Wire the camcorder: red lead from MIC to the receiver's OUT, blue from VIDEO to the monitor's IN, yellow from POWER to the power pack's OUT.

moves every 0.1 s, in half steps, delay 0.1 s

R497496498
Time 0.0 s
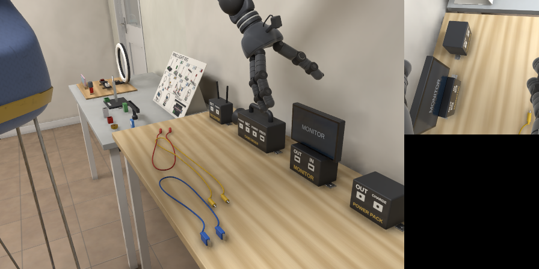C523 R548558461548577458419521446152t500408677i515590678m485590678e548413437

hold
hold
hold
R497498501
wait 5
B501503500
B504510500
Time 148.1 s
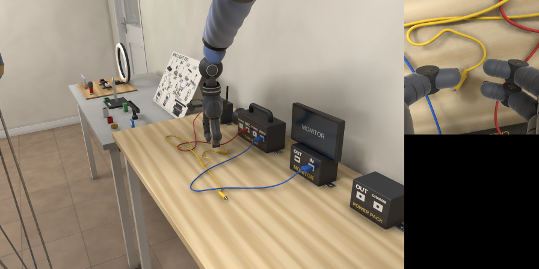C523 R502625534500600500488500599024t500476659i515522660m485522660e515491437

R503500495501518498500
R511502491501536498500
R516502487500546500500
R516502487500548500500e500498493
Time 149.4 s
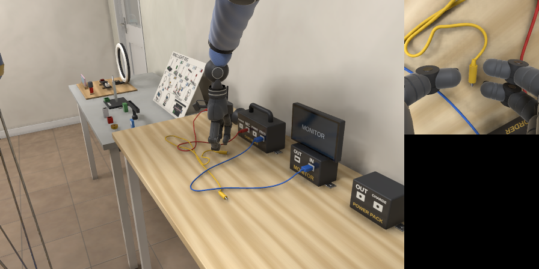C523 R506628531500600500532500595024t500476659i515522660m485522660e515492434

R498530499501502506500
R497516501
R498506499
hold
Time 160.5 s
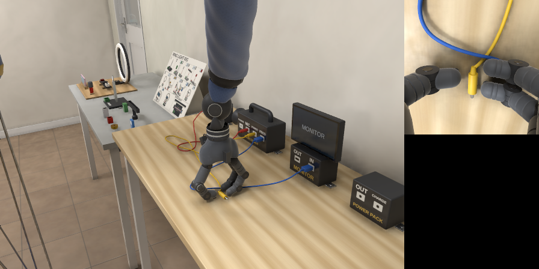C523 R503635466500600500589500546022t500477658i515522660m485522660e505476384

Ri500496500m500496500
Rt500503500i500495500m500495500
Rt500502500
Rt500502500i500495500m500495500
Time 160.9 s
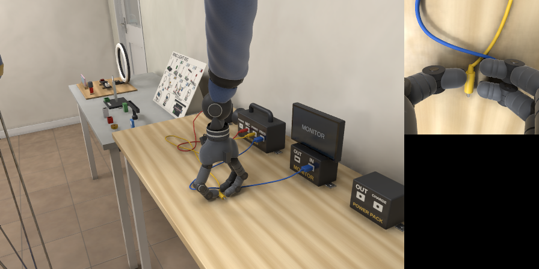C523 R503635466500600500589500546011t500483658i515517660m485516660e505476384

Rt500498500i500495500m500495500
Ri500495500m500495500
Ri500495500m500495500
Ri500495500m500495500
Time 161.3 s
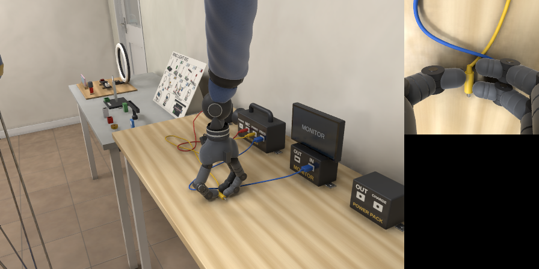C523 R503635466500600500589500546008t500481658i515513661m485511660e505476384

Ri500494499m500500501
Ri500497499m500501500
Rt500505499i500497498m500497499
Ri500497498m500496498
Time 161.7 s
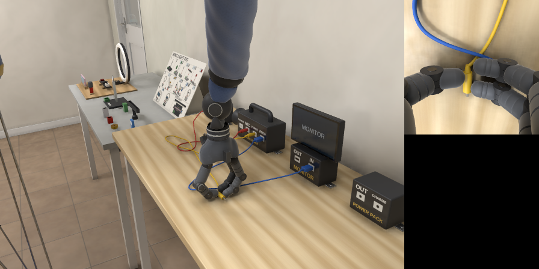C523 R503634466500600500589500546007t500481659i515511661m485510660e505476384

hold
R497492498i500496498
R498484496t500504498
R502474494
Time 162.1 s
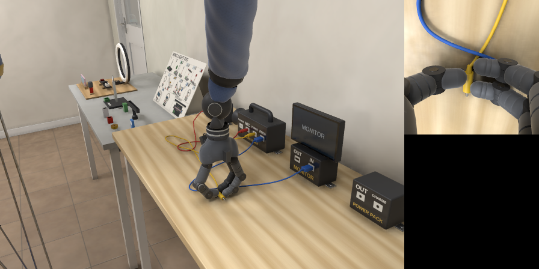C523 R503633465500600500589500546005t500483659i515511661m485509660e504475383

R504468491t500504498i500496498m500496498
R505466484
R508466481t500505498i500495498m500495498
R509470479t500506497i500495497
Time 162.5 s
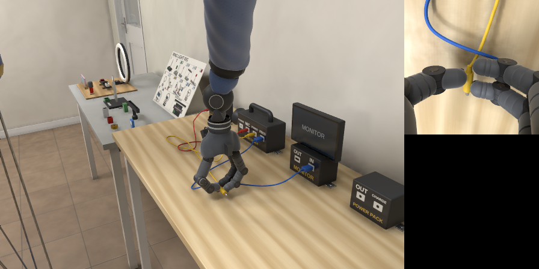C523 R504627463500600500589499546005t500483659i515511661m485509660e502471378

R506478480i500495497m500494497
R503486488t500507497i500494497m500493497
hold
Rt500508496i500494496m500492496
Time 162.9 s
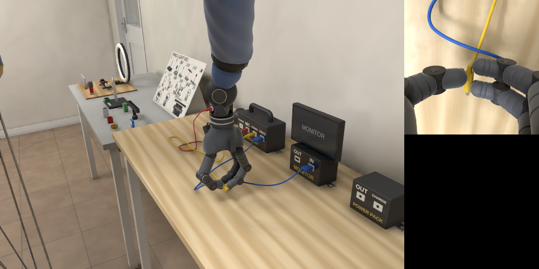C523 R506624460500600500589500546004t500483659i515510661m485510661e501468375

Rt500509496i500493496
Rt500509495m500491495
Ri500493496
hold
hold
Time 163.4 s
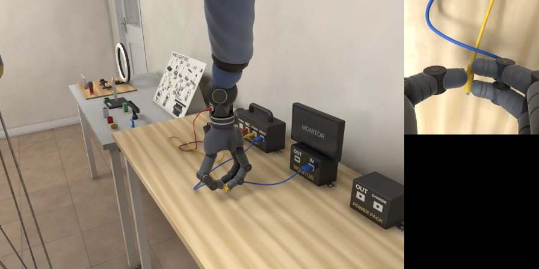C523 R506624460500600500589500546003t500484659i515509660m485510661e501468375

R506492487497492493500
R519486467494478484500
R529482452489468476500
R535478444488462471500e480480465
R542478439491458470500e471476452
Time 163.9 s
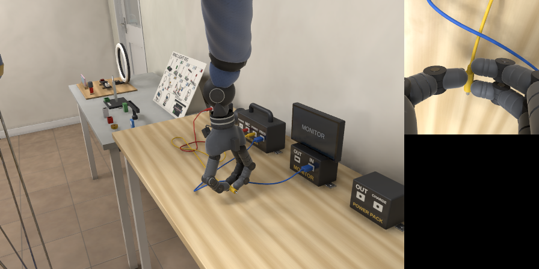C523 R511622452513599496579492561003t500484659i515509660m485510661e499465371

R548478438491454470500
R555482438489454476500
R561484444488452482500
R568488451486450488500
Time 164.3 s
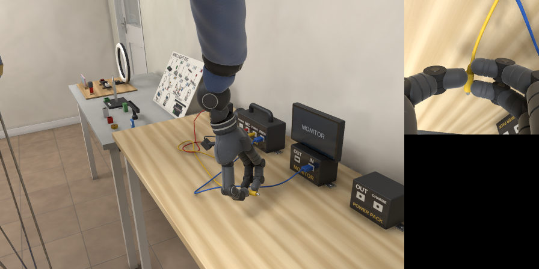C523 R523618440533594497552485584003t500484659i515509660m485510661e492459361

R572490456483452493500
R574492465482452498500
R576496469483450501500
R575498477488450507500
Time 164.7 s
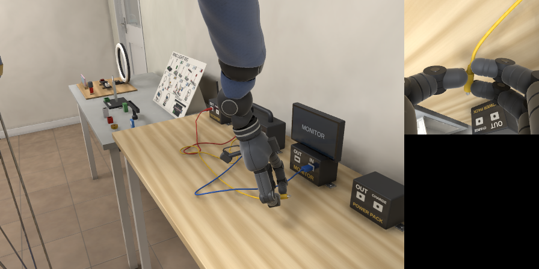C523 R539617431537593498518495598003t500484659i515509660m485510661e490455358

R574502482492450512500
R573506488495452518500
R572508497495454523500
R570508503495458523500
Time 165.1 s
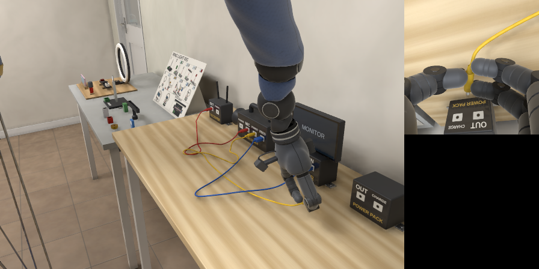C523 R556619428526596504481501598003t500484659i515509660m485510661e492456361

R568508506495462523500
R562508512496472517500
R554506516496484509500
R544504517
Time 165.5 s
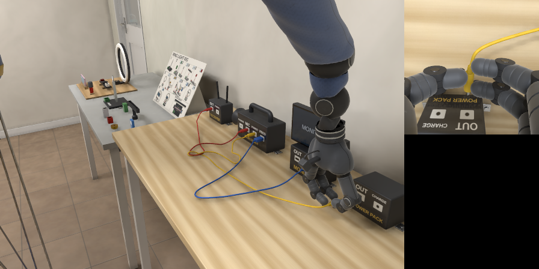C523 R570622430511599506457499591003t500484659i515509660m485510661e498464370

R533504515498498499500
R518500509
R505496503
R500496500
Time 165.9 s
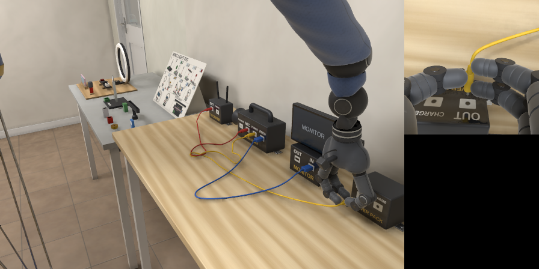C523 R576623432510599505456500590003t500484659i515509660m485510661e500467374

hold
hold
hold
hold
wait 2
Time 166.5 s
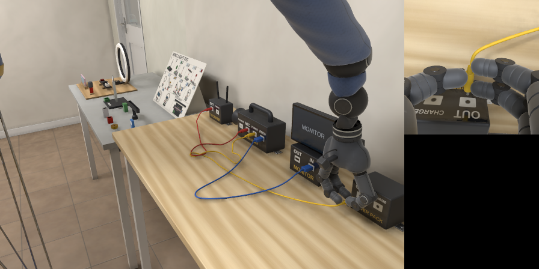C523 R576623433510599505456500590003t500484659i515508660m485510661e500467374

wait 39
R507496504
R513498509499498502500
R512498510
R510498507
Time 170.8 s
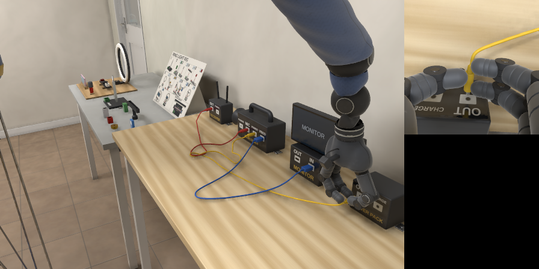C523 R578623434509599505455500589003t500484659i515508660m485510661e502469376

R508496503
R505496503
hold
R502496501
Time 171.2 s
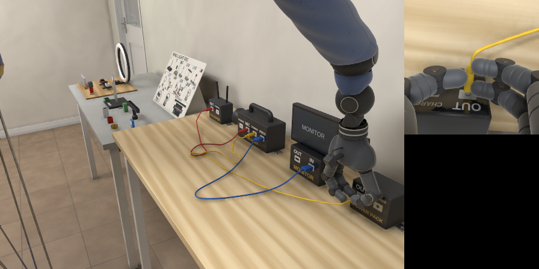C523 R580623435509599505455500589003t500484659i515509660m485510661e502470377

hold
hold
R505496503t500511494i500492495m500489494
R511496505t500518489i500486491m500483490
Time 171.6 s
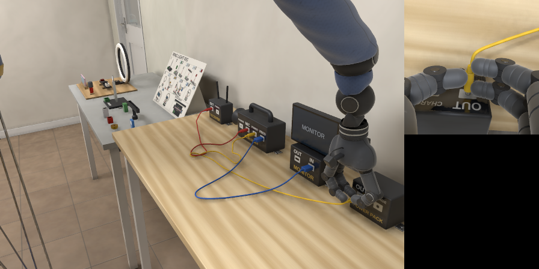C523 R580623435509599505455500589003t500484659i515509660m485510661e502470378

R516496508t500523484i500482488m500479486
R515496510t500523484i500482488m500478486
R510496507
R502496501t500524483i500481488m500477486
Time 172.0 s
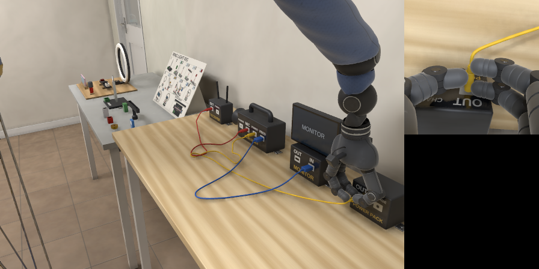C523 R582623435509599504455500589002t500484659i515508660m485510661e503471379

R497496498
R494496498
hold
hold
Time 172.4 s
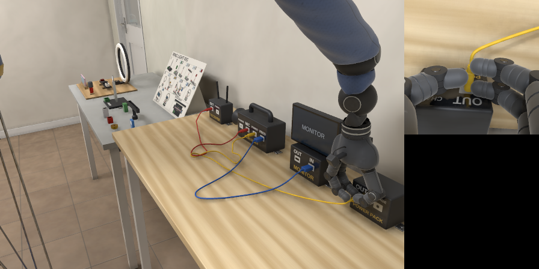C523 R582623436509599505455500589002t500484660i515507661m485510662e503470378

Rt500518488i500488491m500485489
R497498501t500505496i500502496m500499495
Rt500495500i500512499m500509498
Rt500493500i500513499m500511498
Rt500492500i500511500m500511500
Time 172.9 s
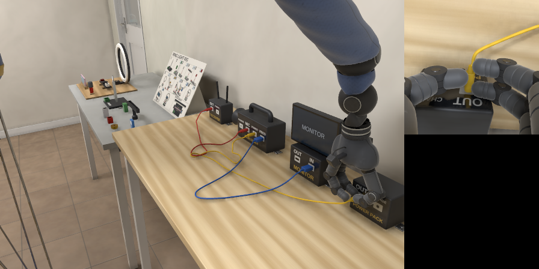C523 R582623435509599505455500589008t500483659i515514659m485514659e503470379

Rt500496500i500505501m500505501
R497492498t500498500i500502501m500503501
R489470495t500491500i500509500m500509500
R475446491t500497500i500503500m500503500
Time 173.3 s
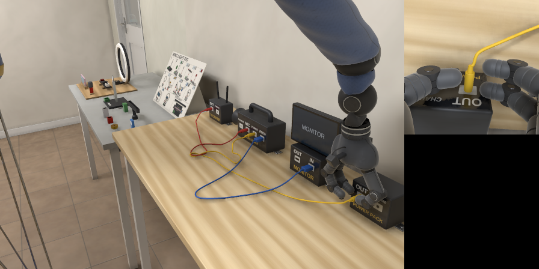C523 R582623435509599505455500589023t500476659i515522660m485522660e502469377

R446436476499500494500t500490501i500510500m500509500
R421438464497502486500t500491502i500509502m500509502e455448423
R414434463495504471500t500492501e440440410
R420428469491504458500m500505501e439440419
